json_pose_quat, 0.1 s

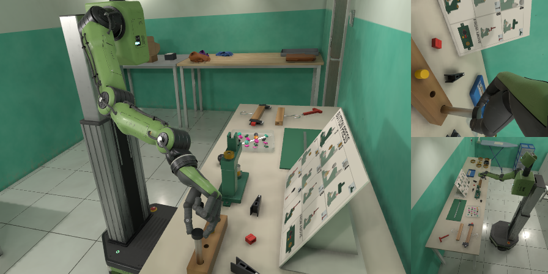R 611 -604 125, 2 -71 -71, 100 3 0, 11, tips 15 28 124, 15 65 125, 7 44 64, -10 42 57. Base. Camera 832 -1058 574, -35 84 -41, 93 36 -6
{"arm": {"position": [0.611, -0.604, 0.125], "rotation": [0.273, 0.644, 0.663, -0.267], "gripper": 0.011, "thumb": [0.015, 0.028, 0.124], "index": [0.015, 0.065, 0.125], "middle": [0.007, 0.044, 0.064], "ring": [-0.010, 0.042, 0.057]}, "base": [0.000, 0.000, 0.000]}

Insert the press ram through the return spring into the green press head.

{"arm": {"position": [0.613, -0.594, 0.152], "rotation": [0.263, 0.647, 0.661, -0.274], "gripper": 0.000, "thumb": [0.016, 0.042, 0.120], "index": [0.017, 0.051, 0.121], "middle": [0.007, 0.044, 0.063], "ring": [-0.010, 0.043, 0.056]}}
